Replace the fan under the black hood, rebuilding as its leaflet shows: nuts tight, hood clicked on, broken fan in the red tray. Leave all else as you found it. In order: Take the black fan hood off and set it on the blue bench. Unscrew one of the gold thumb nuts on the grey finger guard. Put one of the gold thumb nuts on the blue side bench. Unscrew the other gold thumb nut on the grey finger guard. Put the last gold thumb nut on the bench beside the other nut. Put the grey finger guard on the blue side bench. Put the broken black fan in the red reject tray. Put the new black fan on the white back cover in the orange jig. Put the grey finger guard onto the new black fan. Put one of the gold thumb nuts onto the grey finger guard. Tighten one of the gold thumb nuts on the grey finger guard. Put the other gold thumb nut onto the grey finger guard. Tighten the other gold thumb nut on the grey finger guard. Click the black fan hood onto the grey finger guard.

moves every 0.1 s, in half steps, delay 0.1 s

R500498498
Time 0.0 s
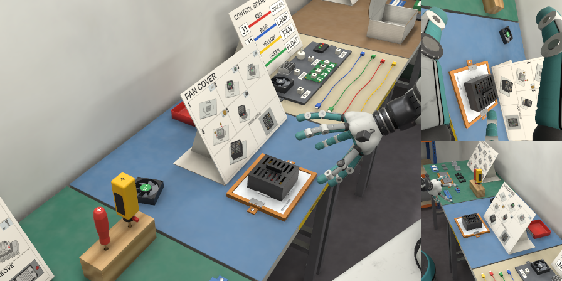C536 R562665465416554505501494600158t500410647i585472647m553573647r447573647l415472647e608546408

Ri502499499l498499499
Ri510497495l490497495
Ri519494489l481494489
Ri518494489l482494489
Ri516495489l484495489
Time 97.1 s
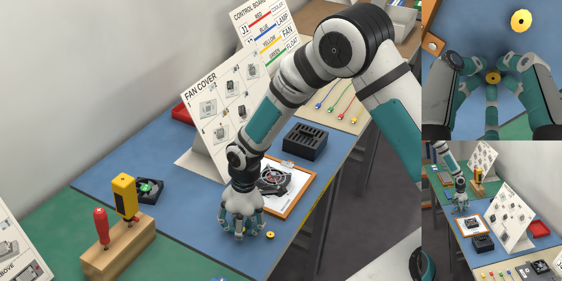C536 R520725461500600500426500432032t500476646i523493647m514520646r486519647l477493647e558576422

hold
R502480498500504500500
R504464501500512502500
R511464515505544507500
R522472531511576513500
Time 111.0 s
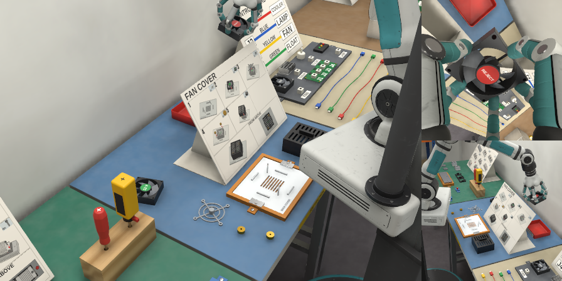C536 R521643606480594528555487583077t500448646i543485646m524537646r477537645l456484646e590554507

hold
hold
hold
hold
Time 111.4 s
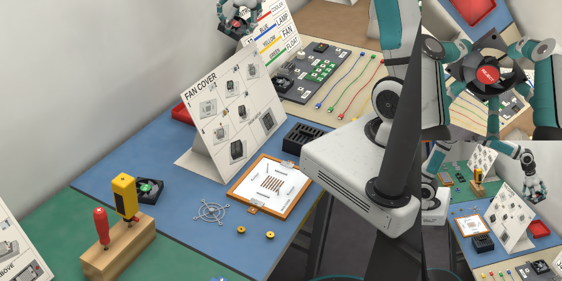C536 R521643605480594529555486583077t500448646i543485646m524537646r477537645l456484646e590555508

hold
Ri473509491m504474493r495474493l530509489
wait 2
R480516498497500497500
R456536496493500496500
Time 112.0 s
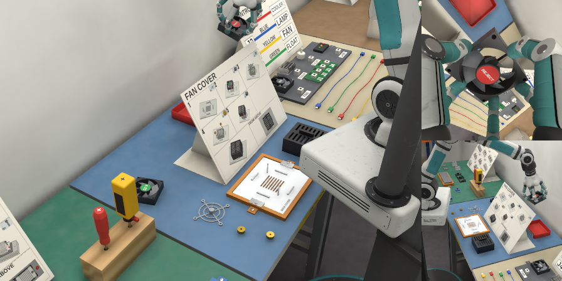C536 R519644605481594528555487583077t500448646i543485646m524537646r477537645l456484646e588555509

R433554497491500494500
R421562495490502492500
R415570493488502491500
R417578494487502493500
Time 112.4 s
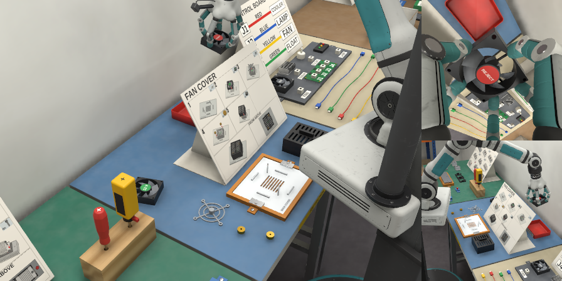C536 R504656604486597521555490583077t500448646i543485646m524537646r477537645l456484646e579562516

R429590495487500493500l530508489
R448600497486500491500
R467610499486502491500
R482614498487502493500
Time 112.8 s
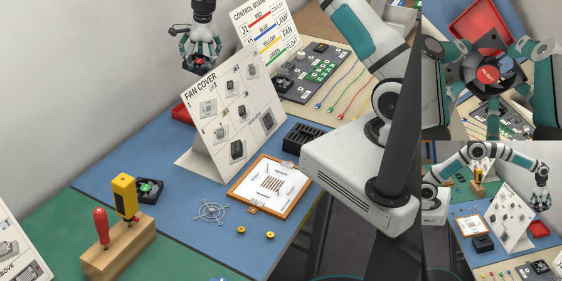C536 R490678604494599510555495583077t500448646i543485646m524537646r477537645l456484646e563580527

R492606498491500494500
R500592500493500494500
R502570500493500496500
R504550501494500499500
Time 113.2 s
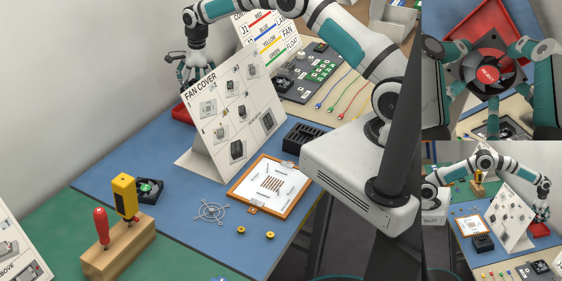C536 R488701603499600502555499583077t500448646i543485646m524537646r477537645l456484646e555596534

R504524499
hold
R502496498500500500500
hold
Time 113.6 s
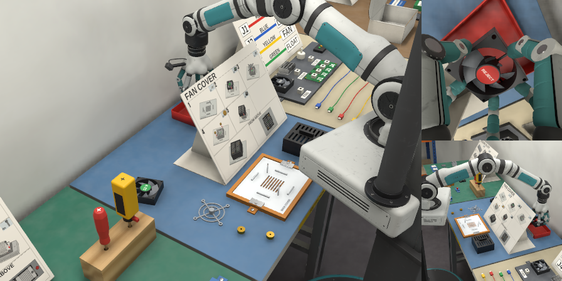C536 R488706603500600500555500583077t500448646i543485646m524537646r477537645l456484646e554601536

hold
R503502503t500525493i473509490m504475493r495475494l530507489
R503510507500498500500
R503520505
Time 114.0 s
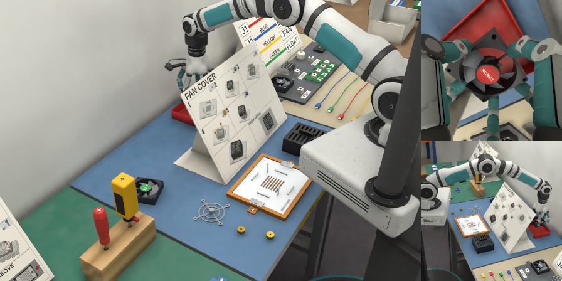C536 R488707604500600500555500583077t500448646i543484646m524537646r477537645l456484646e554602537

R502526500
R502530500
R502532500
R504530499
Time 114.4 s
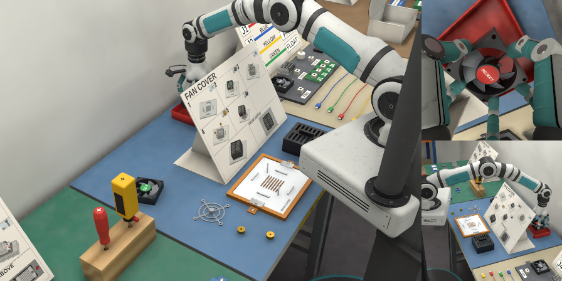C536 R488714604500600500555500584077t500447646i543484646m524537645r477537645l456484646e552608538

R504528499
R502524498
R502516500
R502510498
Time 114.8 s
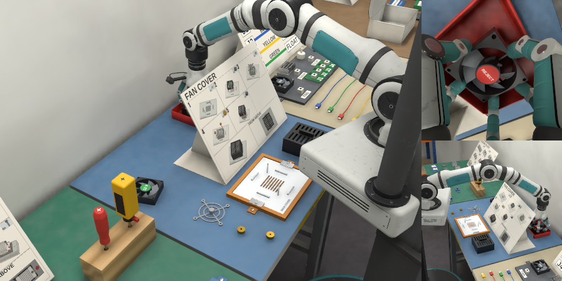C536 R488720604500600500555500584077t500447646i543484646m524537645r477537645l456484646e552611539

R502508498
hold
Ri474508491m504476494l529506490
Ri473509490
hold
Rt500500499i495501499m504497500r495496500l505501499
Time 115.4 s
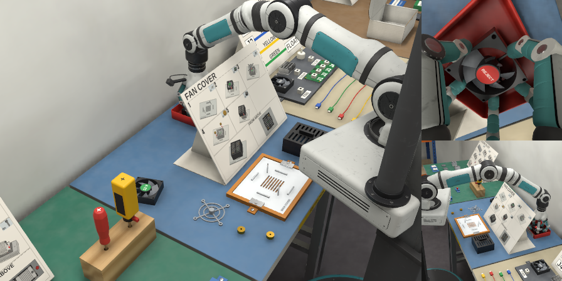C536 R488721604500600500555500584077t500447646i543484646m524537646r477537645l456484646e552612539

Rt500487499i509497500m506509501r494509501l491497500
Rt500482499i510497500m507510501r493510501l490497500
Rt500484499i510498500m507511501r495511501l490498500
Rt500500501i512498500m505507499r495508499l488498500
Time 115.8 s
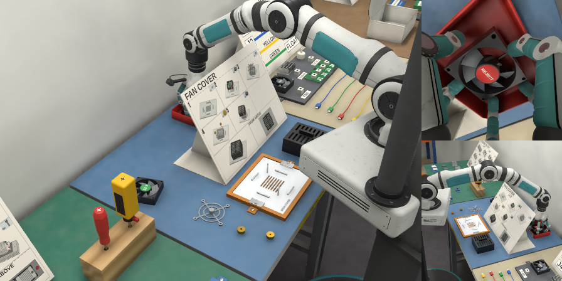C536 R488721604500600500555500584103t500431645i545483646m530546647r471546647l453482646e552612539

Rt500509501i513498501m501502499r497503499l487499501
Rt500513501i513499501m499499499r499501499
hold
hold
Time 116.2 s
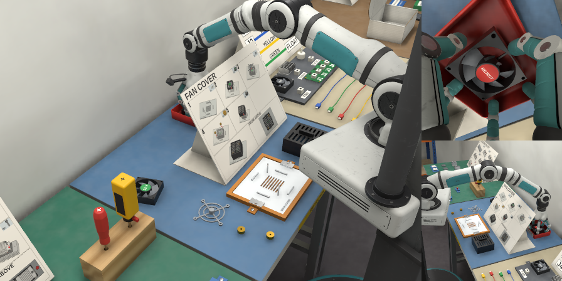C536 R488721604500600500555500584099t500442646i547482646m531548646r468549646l452482646e552612539

hold
hold
R504472499t500499500i501500500l499500500
R504438499t500499500i501500500l499500500
R502404498i499500500m501501500r499501500l501500500
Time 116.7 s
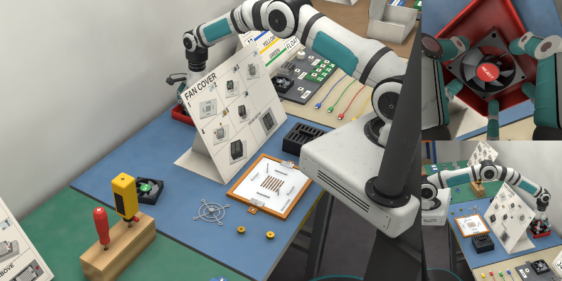C536 R488719604500600500555500584098t500443646i550482646m531547646r468549646l449482647e552610539

R502384498t500496500i507498500m504503500r496503500l494499500
R504374499t500492500i512498501m506505501r493505501l490498500
R504372501t500492500i512498500m506505501r493505501l489498500
R502370500t500496500r496502501
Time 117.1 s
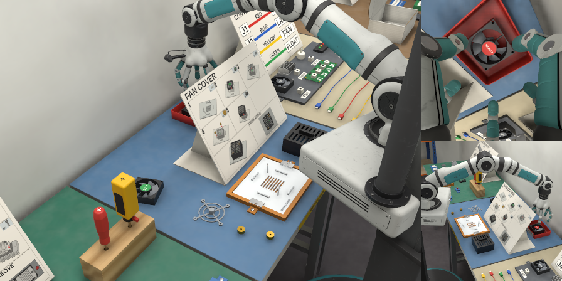C536 R488692604500600500555500584110t500437647i557481647m535551646r464553646l443480647e556594534

R501372496500498500500r499500500
R497376479501496504500l499500500
R491382459504494509500
R483406429507492514500r500499500
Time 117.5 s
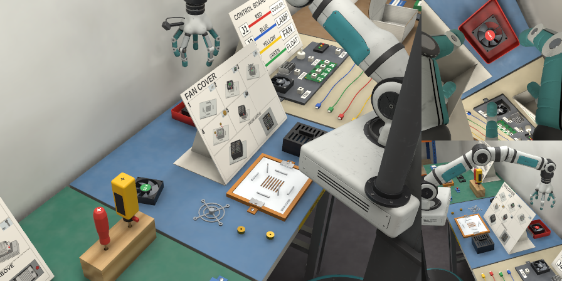C536 R487664601497600501553500585115t500435647i562480646m538553647r461554647l438480647e561582527

R475434402510492519500
R470462387510492521500
R467482382510492519500
R465494380508494512500
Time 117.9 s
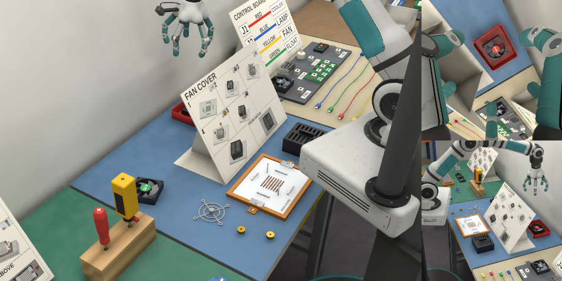C536 R480652579483598509547500588115t500435647i562480646m538553647r461553647l438480647e569564510

R466498378505494507500
R465498380503494505500
R465496380502494502500
R464498377498494498500
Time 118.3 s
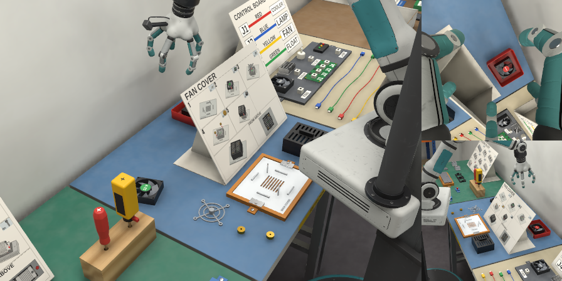C536 R471651553478597512543498590115t500435647i562480646m538553647r461553647l438480647e571559498

R464498377497492495500
R463498379495492493500
R463500381494494489500
R462514383492494482500
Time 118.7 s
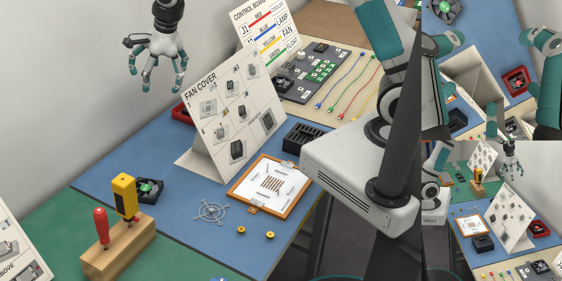C536 R463651529481598510539498592115t500435647i562480646m538553647r461553647l438480647e568559492

R464530387488492479500
R468560403488492479500
R478586425491492484500
R489608457494492490500
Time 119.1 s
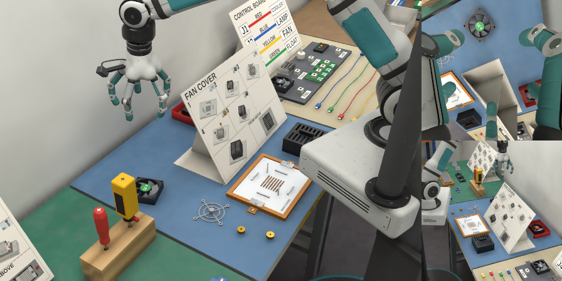C536 R454662502497600502533499594115t500435647i562480646m538553647r461553647l438480647e551571486

R498618481497492497500
R501624494498492500500
R502624498500492502500
R504616501500494502500
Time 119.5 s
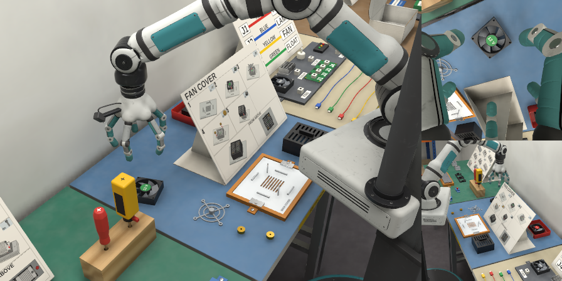C536 R452689498501600500527500596114t500435647i562480646m538553647r461553647l438480647e542581487

R504602499500496502500
R502578500500496502500
R502554500
R504528501
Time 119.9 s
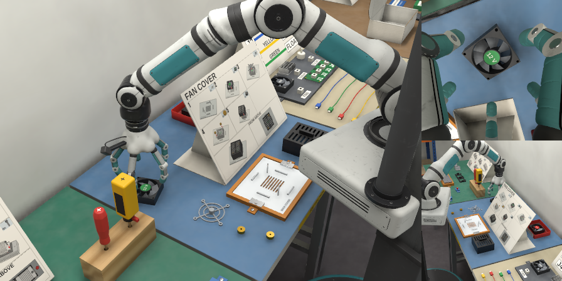C536 R453708498501600500524500597114t500435647i562480646m538553647r461553647l438480647e537588487

hold
hold
hold
R503522505
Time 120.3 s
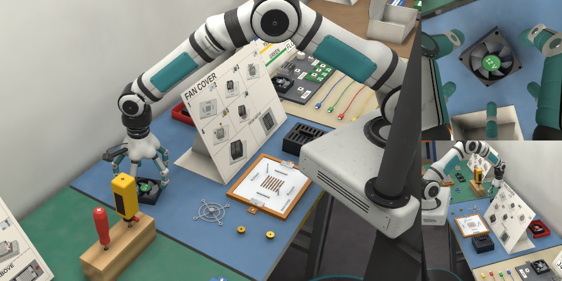C536 R453712498500600500524500597114t500435647i562480646m538553647r461553647l438480647e536590488

R504546509
R505548507
R504532501
R504516499
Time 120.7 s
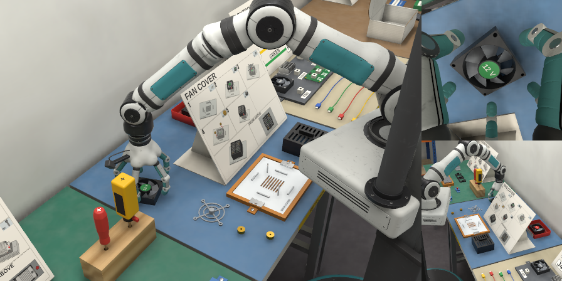C536 R453721500500600500524500597114t500435647i562480646m538553647r461553647l438480647e533595489

hold
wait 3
Rt500501500i497501500m499499500r501499500l502501500
Rt500505500i494502500m497496500r503496500l505502500
R500496500t500508500i491503500m495493500r505493500l508503500
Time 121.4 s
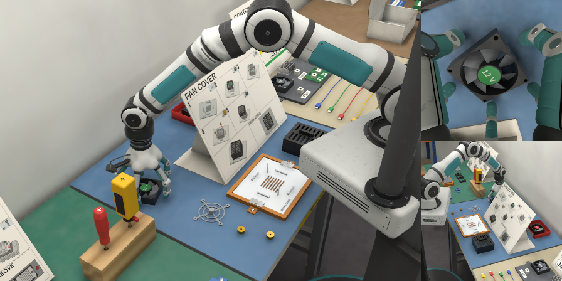C536 R453723500500600500524500597114t500435647i562480646m538553647r461553647l438480647e533596489

Rt500510500i490503500m494491500r507491500l510503500
Rt500508500i489503500m494491500r507491500l511503500
Rt500508500i489504500m494491500r507491500l511503500
Rt500509500i489504500m493491500r507491500l511504500
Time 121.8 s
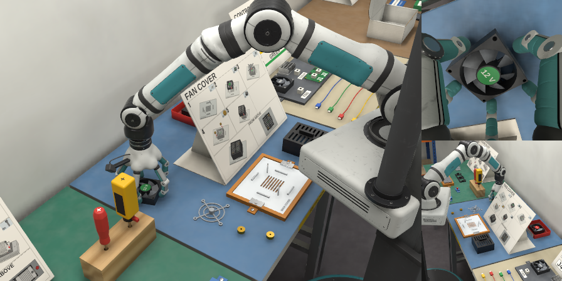C536 R453722500500600500524500597093t500446647i551483646m532544647r468544647l449483647e532596489

Rt500501500i498501500m498497500r502497500l503501500
Rt500508498i491503498m494491497r506490497l510503497
Rt500517496i480506494m487481493r513480493l521507493
R504496501t500524493i472509489m482474489r518474489l529510489
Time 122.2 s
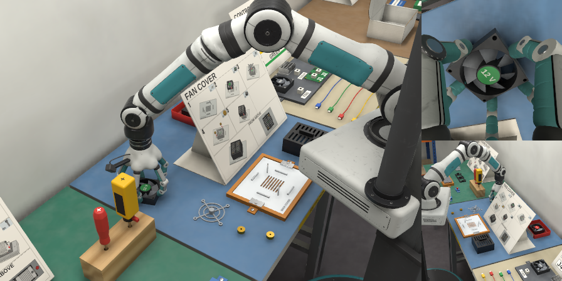C536 R453722500500600500524500597082t500448646i543486646m527539646r472539646l455485646e532596489

R504480501i473509490m484476490r516475490l528509490
R502462498502500502500m485476491
R504440499502500511500m487476491r510475492
R506424499503498521500m490476492r509474492
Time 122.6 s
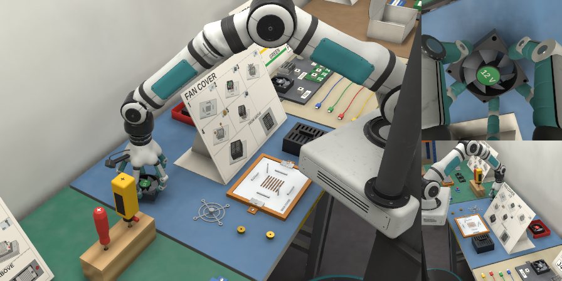C536 R453715500497600500524500597079t500449646i543486646m524538645r476539645l456486646e536590488

R506410499505498532500
R507406497504500538500m491475492r508474492l528508490
R507416497502500535500
R504436499502500527500m492474492r507473492
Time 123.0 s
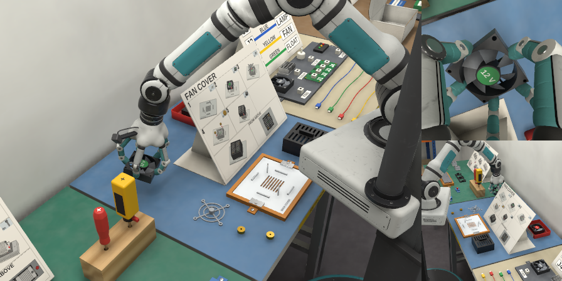C536 R453698500474596503523503597079t500449646i543486646m524538645r476539645l456485646e547575487

R502464500503500515500
hold
Rm493474492r506473492
hold
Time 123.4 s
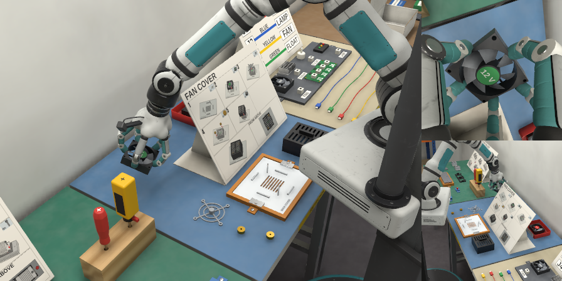C536 R453692500465593505522503597078t500449646i543486646m524538645r476538646l456485646e554568486

hold
Rm494474492r505473492l529509490 B495496500
B487489500
Rm495474492r504472492 B477481500
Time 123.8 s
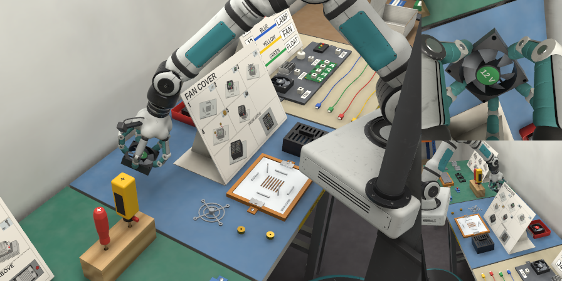C536 R454692499465594505523503597079t500449646i543486646m525538645r475538646l456485646e555568485

R509492498 B469474500
Rm496474492r503472492 B462468500
B457464500
B453461500
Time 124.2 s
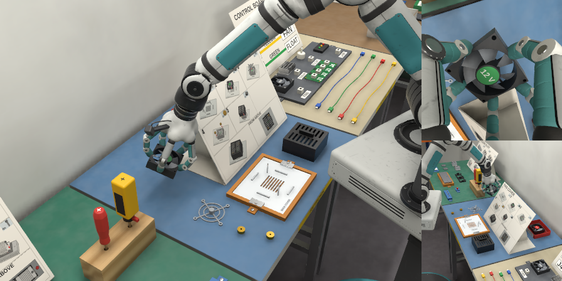C536 R474692494465593505523503597079t500448646i542486646m525538645r475538646l456485646e572568481

Rm497474493r502472492l529510489 B452459500
B452460500
Rm498473493r501472492 B455462500
B459465500
